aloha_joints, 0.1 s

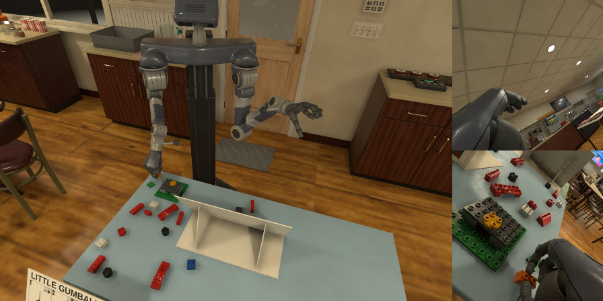R joints -14 -50 6 120 -21 -39 43, 241 -245 22, 0 0 -100, 95 -32 0, 3, tips 18 34 106, 20 59 108, 7 43 65, -9 41 57, -21 41 52. L joints 24 6 17 130 43 -39 -31, 467 389 448, 89 24 -37, -36 -9 -93, 96, tips 15 12 123, 21 -106 124, 4 -106 125, -13 -107 122, -28 -104 102. Torso joints 590. Base. Camera 1244 -9 955, -78 10 -61, 10 99 3
[0.418, 0.113, 0.301, 2.273, 0.756, -0.683, -0.544, 1.00, 0.015, 0.012, 0.123, 0.021, -0.106, 0.124, 0.004, -0.106, 0.125, -0.013, -0.107, 0.122, -0.028, -0.104, 0.102, -0.245, -0.879, 0.106, 2.093, -0.367, -0.678, 0.755, 0.03, 0.018, 0.034, 0.106, 0.020, 0.059, 0.108, 0.007, 0.043, 0.065, -0.009, 0.041, 0.057, -0.021, 0.041, 0.052, 0.590, 0.000, 0.000, 0.000]

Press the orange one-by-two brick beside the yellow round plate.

[0.418, 0.112, 0.301, 2.272, 0.758, -0.682, -0.546, 1.00, 0.015, 0.012, 0.123, 0.021, -0.106, 0.124, 0.004, -0.106, 0.125, -0.013, -0.107, 0.122, -0.028, -0.104, 0.102, -0.228, -0.809, 0.051, 2.189, -0.395, -0.860, 0.756, 0.00, 0.019, 0.049, 0.098, 0.021, 0.044, 0.099, 0.007, 0.044, 0.063, -0.010, 0.042, 0.057, -0.021, 0.042, 0.051, 0.591, 0.000, 0.000, 0.000]
